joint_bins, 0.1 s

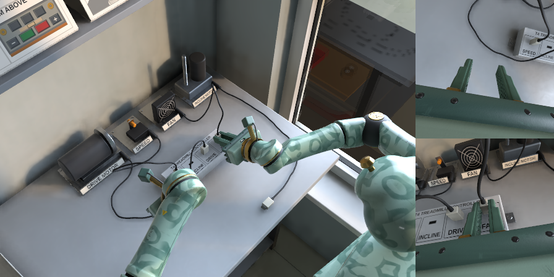R joints 78 20 -84 94 29 -78 -79, 661 -21 65, 89 14 -44, 16 -99 0, 13. L joints 89 53 -66 118 106 -119 -72, 531 256 144, 42 7 -90, 16 -99 0, 42. Torso joints 260. Base. Camera 25 479 1162, 48 -34 -81, -60 -80 -1

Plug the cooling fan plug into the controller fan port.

128 128 128 129 128 127 128 0 128 128 128 129 128 128 128 97 128 128 128 128
